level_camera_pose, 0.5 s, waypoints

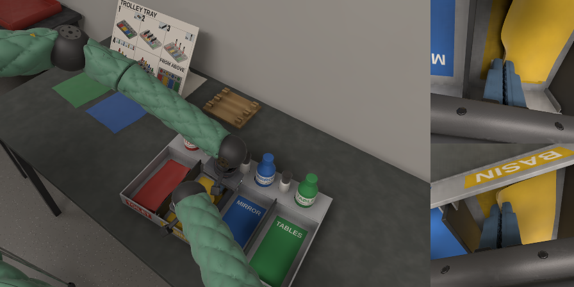R -67 892 489, -4 97 24, -83 -17 53, 2. L 10 893 604, -15 99 9, -83 -17 53, 3. Base. Camera 922, 0 75 67, 100 0 0
R483723372496597524417483553002 L502723401485599509417483553003 B500500500

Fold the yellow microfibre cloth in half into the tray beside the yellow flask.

R484724372495597524417483553004 L503724401486599509417483553005
